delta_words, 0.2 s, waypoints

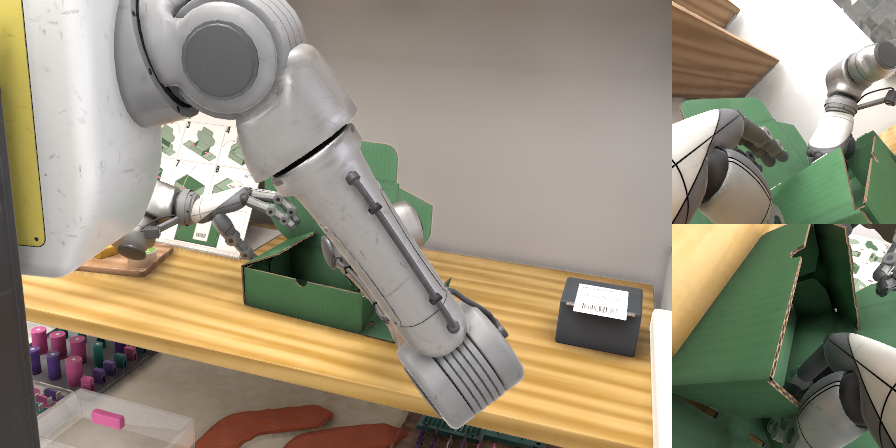R 87 514 1174, 40 79 46, -74 -2 67, 0, tips 18 44 132, 25 57 135, 6 54 135, -11 53 129. L -101 439 1217, 75 65 -9, -65 76 8, 86, tips 10 -2 136, 24 -102 136, 7 -106 135, -11 -103 131. Base. Camera 540, 1 31 95, 100 -3 0

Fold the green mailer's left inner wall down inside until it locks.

R right 2 down 7 near 1 tipaway 0t509535480i496476487m499485491r500499500 L down 1 open 8t499509498i501499499m500504500r500505500 B500500500
